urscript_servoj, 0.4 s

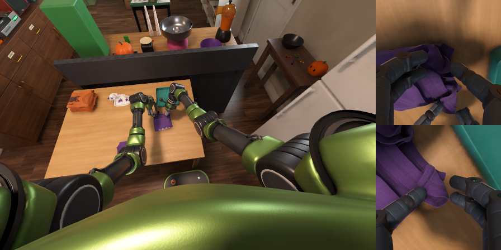R joints -20 39 41 36 -92 41, 638 63 54, 24 21 -95, 85 -51 10, 29, tips 0 -25 145, 12 22 147, -12 22 147. L joints -1 21 72 19 -60 161, 640 167 54, -10 -12 -99, 95 -31 -6, 28, tips 0 23 146, 12 -22 147, -12 -22 147. Torso joints 698. Base. Camera 98 -8 882, 43 -6 -90, -15 -99 0
servoj([-0.3413, 0.6746, 0.7242, 0.6252, -1.6060, 0.7077]) # right
rq_move(196) # right
set_thumb([0.000, -0.025, 0.145]) # right
set_index([0.012, 0.022, 0.147]) # right
set_middle([-0.012, 0.022, 0.147]) # right
servoj([-0.0101, 0.3614, 1.2570, 0.3382, -1.0481, 2.8092]) # left
rq_move(199) # left
set_thumb([0.000, 0.023, 0.146]) # left
set_index([0.012, -0.022, 0.147]) # left
set_middle([-0.012, -0.022, 0.147]) # left
set_torso([0.698])
set_base([0.000, 0.000, 0.0000])

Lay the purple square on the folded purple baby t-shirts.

servoj([-0.3633, 0.5079, 1.1042, 0.6643, -1.8157, 0.8723]) # right
rq_move(177) # right
set_thumb([0.000, -0.028, 0.145]) # right
set_index([0.012, 0.027, 0.147]) # right
set_middle([-0.012, 0.027, 0.147]) # right
servoj([-0.0126, 0.1800, 1.5990, 0.3488, -1.1668, 2.7993]) # left
rq_move(179) # left
set_thumb([0.000, 0.028, 0.146]) # left
set_index([0.012, -0.026, 0.147]) # left
set_middle([-0.012, -0.026, 0.147]) # left
